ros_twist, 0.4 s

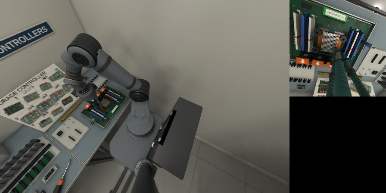R 459 -1 67, 0 0 -100, -85 52 0, 20. Base. Camera -27 110 752, 25 -44 -86, -87 -49 0

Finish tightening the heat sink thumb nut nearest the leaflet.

twist: {linear: {x: 0.002, y: 0.000, z: 0.000}, angular: {x: 0.00, y: 0.00, z: -0.65}}
gripper: {position: 0.012}
cmd_vel: {linear: {x: 0.000, y: 0.000}, angular: {z: 0.000}}
